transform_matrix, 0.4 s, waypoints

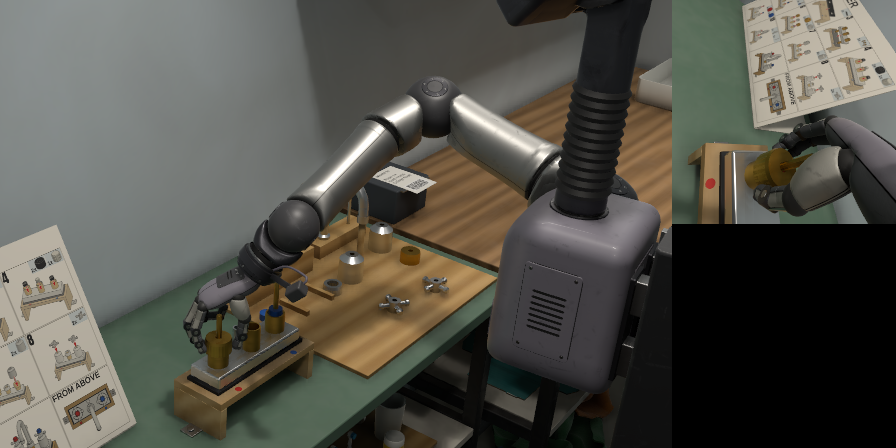R 481 117 123, 0 0 -100, 79 61 0, 35, tips 12 16 105, 20 62 106, 5 63 106, -8 34 55. Base. Camera -210 1127 928, 41 -79 -45, -87 -49 7
matrix: -0.614 0.789 0.003 0.481 0.789 0.614 -0.004 0.117 -0.005 0.000 -1.000 0.123; gripper: 0.035; thumb: 0.012 0.016 0.105; index: 0.020 0.062 0.106; middle: 0.005 0.063 0.106; ring: -0.008 0.034 0.055
base: 0.000 0.000 0.000

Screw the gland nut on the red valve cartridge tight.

matrix: -0.544 0.839 0.002 0.481 0.839 0.544 -0.002 0.117 -0.003 0.001 -1.000 0.123; gripper: 0.017; thumb: 0.013 0.029 0.102; index: 0.019 0.055 0.104; middle: 0.005 0.056 0.104; ring: -0.008 0.034 0.053
